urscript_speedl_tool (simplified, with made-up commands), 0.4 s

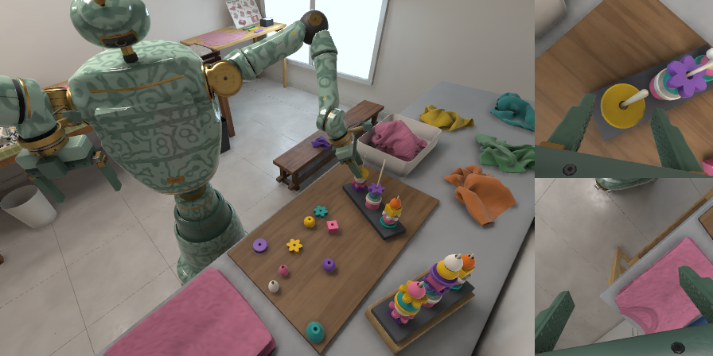R -426 364 386, 0 100 0, 98 0 22, 110. L 263 600 660, 50 85 -16, -30 -1 -95, 59. Base. Camera 733, -6 68 73, 100 9 0

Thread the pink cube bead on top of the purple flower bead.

right: speedl(in_tool([0.001, 0.000, 0.000, 0.00, 0.00, 0.00]), a=5)
right: rq_move(0)
left: speedl(in_tool([-0.057, 0.134, -0.037, 0.17, 0.20, -0.22]), a=5)
left: rq_move(137)
set_base([0.000, 0.000, 0.000])
